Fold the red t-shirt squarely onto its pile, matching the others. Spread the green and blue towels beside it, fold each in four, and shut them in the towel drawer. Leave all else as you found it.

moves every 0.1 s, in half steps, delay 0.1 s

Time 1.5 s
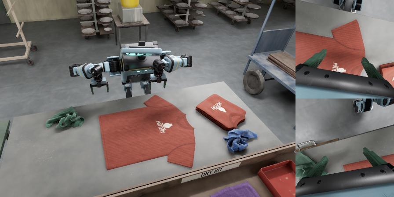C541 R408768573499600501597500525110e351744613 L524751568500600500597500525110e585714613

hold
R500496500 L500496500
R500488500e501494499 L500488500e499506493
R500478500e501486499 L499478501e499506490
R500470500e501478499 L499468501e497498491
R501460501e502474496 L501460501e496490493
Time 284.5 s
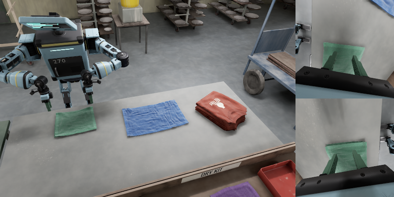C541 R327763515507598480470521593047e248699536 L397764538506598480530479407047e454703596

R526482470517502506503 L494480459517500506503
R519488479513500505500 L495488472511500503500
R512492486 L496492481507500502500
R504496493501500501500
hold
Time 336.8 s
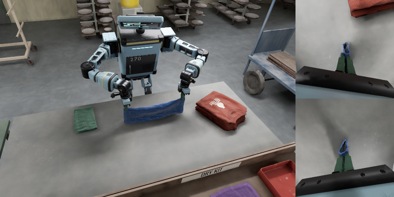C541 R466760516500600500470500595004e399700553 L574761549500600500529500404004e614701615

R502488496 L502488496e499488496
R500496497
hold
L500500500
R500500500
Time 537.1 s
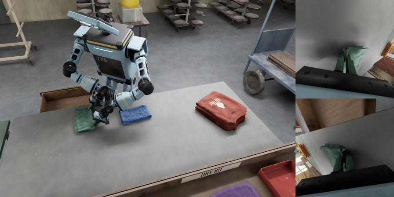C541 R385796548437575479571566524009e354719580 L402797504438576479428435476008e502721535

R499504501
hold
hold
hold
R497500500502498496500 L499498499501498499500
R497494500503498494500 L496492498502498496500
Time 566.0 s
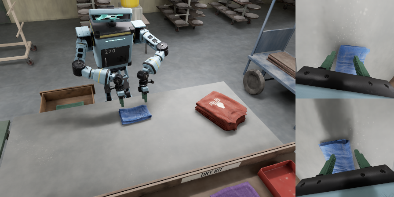C541 R454783547509596472470529591060e375713575 L500784563509595472530470409057e535704639

R502546490 L499546490
R502544493499498499500 L502544493497500500500
R502542496 L503542497
R502532496 L502534496
R501526499 L500526497
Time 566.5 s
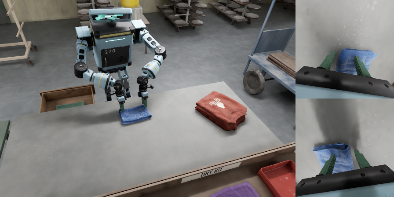C541 R454793546510595471470530590060e377719577 L500794561509595470530469410059e532711638

R501518499 L499518499
R500512500 L501510499
hold
hold
R500504500500500500497 L501504499501500499497
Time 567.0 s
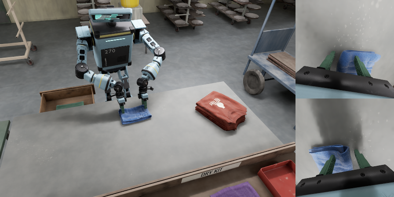C541 R454795545510595471470531590058e378720578 L500797561509595471530469410058e531713638

R500504497500500500493 L503504497501500499492
R502504496 L503504494
R503502492500500500494 L502502493499500501495
R505502490499500499500 L502502493497500500500
R503502492496500498494 L502502493496500498494
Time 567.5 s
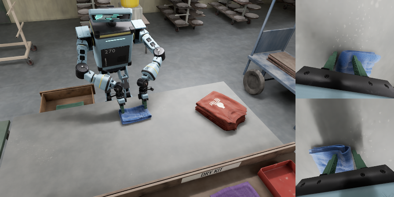C541 R455796544510595471469530590047e378720578 L500797560509595471530469410047e530713638

R502502493493500498500 L502502493494500497500e497494497
R503500494492500497493 L502500493492500497493
R502500493490500495500 L503500492489500497500
R502500493490500495496 L503502494489500497496
R503500494489500497500 L503500494489500497500
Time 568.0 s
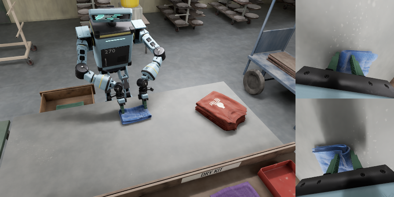C541 R455796542513592463471540587030e377721578 L501797558512592462529460413030e531713638

R503502497487500495496 L502500496487500495496
R502500496486500494500 L503500494486500494500
R502500496485500495496e494498500 L502502496485500495496
R502500496485500495500 L502502496485500495500
R502500496485500495496 L502500496485500495497
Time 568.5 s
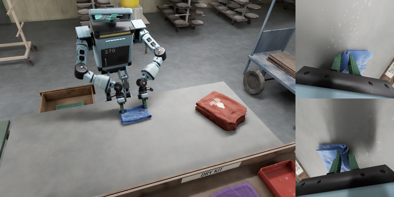C541 R456796542516586451473551581022e376721578 L501797557516586451527449419022e533714640

R499502496485500495500 L502502496485500495500
R500500497486500494495 L500500494485500495494
R503502497487500495500 L500502494487500495500
R501502499492500497494 L500502497492500497494e500502500
R501502499494500497500 L501502499493500498500
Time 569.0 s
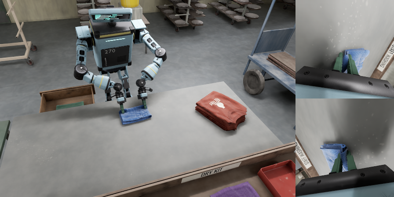C541 R456796541520578441475562574011e374724579 L501797556519579441525438426011e534716641

R499504499496500498495 L500500497496500498494
R499504499497500500500 L501502499496500498500
R499504499497500500500 L500502497496500498495
R500504500497500500500 L500504500497500500495
R499506499 L501502499499500499495
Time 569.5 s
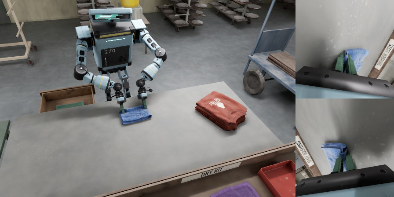C541 R456796541521576438476565572009e374724579 L502797556520576438524435428009e534717641

L501502499499500499500
hold
hold
R499500499 L500498497503500500500
R500494497504500502500 L502492496504500502500
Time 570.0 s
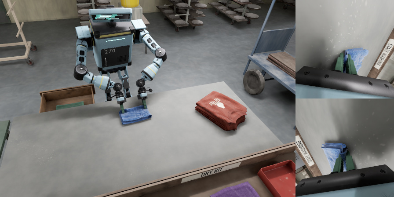C541 R456796541521576438476565572009e374724579 L502797556520576439524436428009e534717641

R500486494508500503500 L503482494508500503500
R500476492513500505500 L503476494511500503500
R500466492514500506500 L502468493515500505500
R500464492517500506500 L503464494517498506500
R502462493518500508500 L503462494517498506500
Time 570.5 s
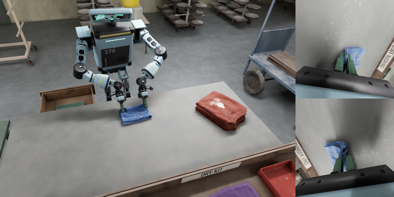C541 R456789539518583448473555579009e374719577 L502790554518583448527445421009e534710639

R500462494518500508500 L502462496520500506500
R500460494520500506500e510466493 L500460497520500506500
R500460494520500506500e511466495 L499460499520498506500
R500462494518500508500e513472496 L501462499520498506500
R500464497520500509500 L500464500521498508500
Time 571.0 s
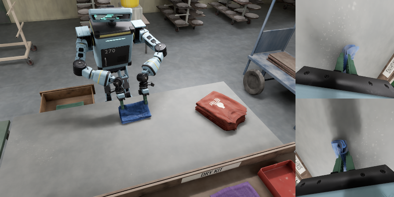C541 R456778538512592463470539587009e377710575 L502779554513592463530461413009e532703637

R500462497521498508500 L500462500521498508500
R497460497521498508500 L499458501521498508500
R496460501521498508500 L496460504521498508500
R497460506518498508500 L494462508520498506500e485478490
R494466511515496508500 L492464515515496505500e493476496
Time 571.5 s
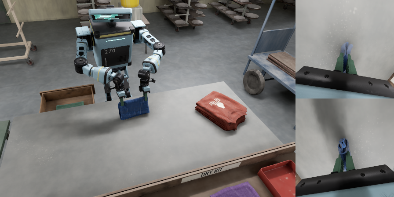C541 R456766538506598483466518592009e381705575 L501767555506598483534482408009e528698634

R491468517513494505500 L489466524513494505500e504478504
R488472522511494503500 L488472531510494505500
R487476524510496505500 L485476533510494505500
R487478524510496505500 L483480535511494503500
R488482525510494505500 L483482538511494503500
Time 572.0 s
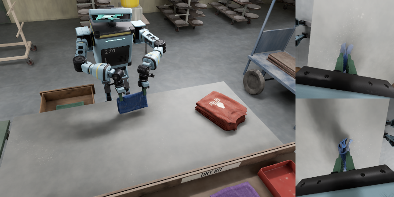C541 R453759544504600491461509592009e379701574 L498761562504600491539491409009e531693635

R486486526510494505500 L482486539508494503500
R486488526508492503500 L480488538507492504500
R486490526506492503500 L480490538506490503500
R486492526506492503500 L480492538506490503500e512486510
R488494525504490502500e484490498 L480494538506492503500
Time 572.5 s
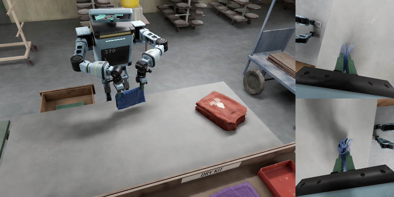C541 R450756551501600498455503589009e375700574 L493758573501600497546497411009e534690638

R487494524504490502500 L480494538504492502500
R488496522503492503500 L482496533504492502500
R491498520503494503500 L485498528504492502500
R493500513 L489500521
R496500507503496500500 L493500513501498501500
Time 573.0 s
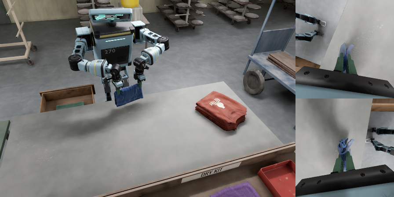C541 R447755556500600500449500586009e372699573 L488757581500600500552500414009e537689640

L497500506
hold
hold
hold
hold
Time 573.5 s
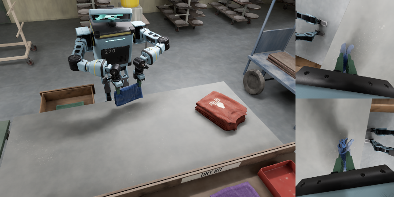C541 R447755557500600500448500585009e372699573 L488757582500600500552500415009e537689641

hold
L500500500500498500500
hold
hold
hold
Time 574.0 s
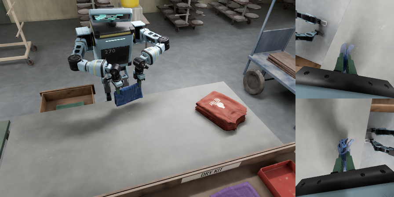C541 R447755557500600500448500585009e372699573 L488757582500600500552500415009e537689641

hold
hold
hold
hold
B497496498
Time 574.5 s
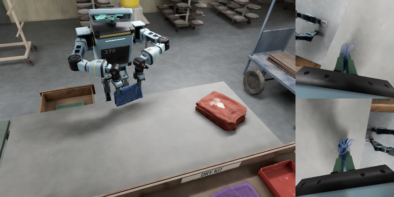C541 R447755557500600500448500585009e372699573 L488757582500600500552500415009e537689641

B491490496
B485483493
B480477490
B475472487
B472469486
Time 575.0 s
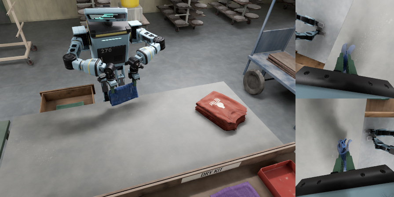C541 R427755561500600500451500587009e355699579 L469757585500600500549500413009e523689641

B471468486
B472468486
B475471487
B478475488
B483481491
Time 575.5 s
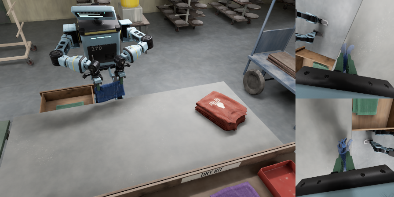C541 R402755568500600500455500589009e329699590 L445756589500600500545500411009e500689644

B489488494
B496495498
B499497499
B500495498
L499500501500502500500 B499490496
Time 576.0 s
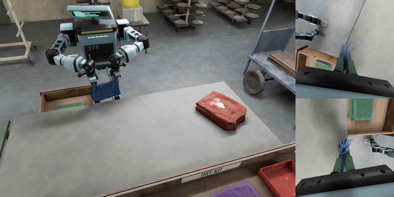C541 R396756569500600500456499590009e323699593 L440757590500600500544500410009e494689644

B498485495
B497480493
L499500499 B497476492
B497473491
B496471490
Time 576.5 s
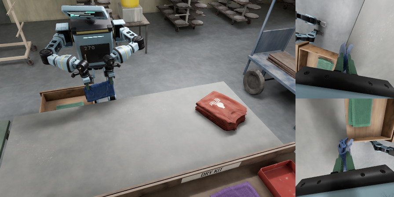C541 R379755566500600500459500591009e309699593 L423757586500600500541500409009e481689639

B496468488
B496466487
R497500500500502500500 B495465487
B495463487
B495463487
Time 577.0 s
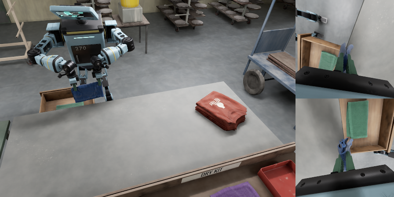C541 R356756564500600500463500593009e285699594 L401757582500600500537500407009e459689632

B495463487
B496464487
B496465487
B496467488
B496469489
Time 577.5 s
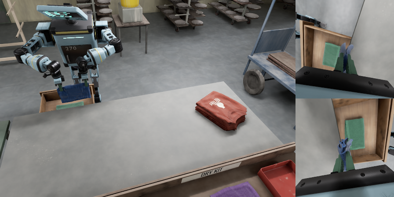C541 R329756563500600500468500595009e260699595 L375757578500600500532500405009e436689625

B496472490
B497475491
B497479492
B498483494
B499487495
